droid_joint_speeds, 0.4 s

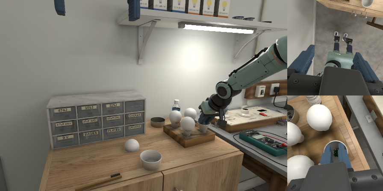R joints 1 42 -12 77 -30 17 23, 612 -311 86, 59 -12 -79, -20 -98 0, 18. L joints -24 8 4 66 -22 109 20, 323 167 442, 0 0 -100, 0 -100 0, 94. Torso joints 318. Camera 46 206 380, 90 -36 -25, -36 -93 1

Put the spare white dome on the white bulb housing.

[-0.07, -0.21, 0.00, 0.12, 0.00, 0.11, -0.02, 0.81, 0.00, 0.00, 0.00, 0.00, 0.00, 0.00, 0.00, 0.00, 0.000]
